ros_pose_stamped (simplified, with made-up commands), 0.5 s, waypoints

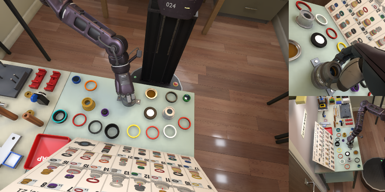R 428 -135 54, -1 0 -100, 90 44 -1, 36, tips 12 14 104, 20 63 105, 5 63 105, -8 35 47, -18 35 43. Base. Camera 712 -69 621, -46 0 -89, -16 98 8
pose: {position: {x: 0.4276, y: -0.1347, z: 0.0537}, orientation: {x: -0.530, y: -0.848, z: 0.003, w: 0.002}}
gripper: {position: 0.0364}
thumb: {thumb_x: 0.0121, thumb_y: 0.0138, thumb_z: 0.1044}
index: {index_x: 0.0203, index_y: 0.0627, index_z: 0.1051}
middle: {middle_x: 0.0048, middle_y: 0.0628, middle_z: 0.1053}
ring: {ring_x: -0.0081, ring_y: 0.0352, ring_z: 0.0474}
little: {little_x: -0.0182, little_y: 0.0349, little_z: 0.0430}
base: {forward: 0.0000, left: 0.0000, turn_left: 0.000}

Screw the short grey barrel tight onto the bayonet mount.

pose: {position: {x: 0.4263, y: -0.1338, z: 0.0532}, orientation: {x: -0.812, y: -0.584, z: 0.001, w: 0.005}}
gripper: {position: 0.0215}
thumb: {thumb_x: 0.0142, thumb_y: 0.0228, thumb_z: 0.1032}
index: {index_x: 0.0193, index_y: 0.0565, index_z: 0.1040}
middle: {middle_x: 0.0047, middle_y: 0.0582, middle_z: 0.1041}
ring: {ring_x: -0.0082, ring_y: 0.0346, ring_z: 0.0479}
little: {little_x: -0.0180, little_y: 0.0349, little_z: 0.0429}
base: {forward: -0.0001, left: 0.0000, turn_left: 0.000}
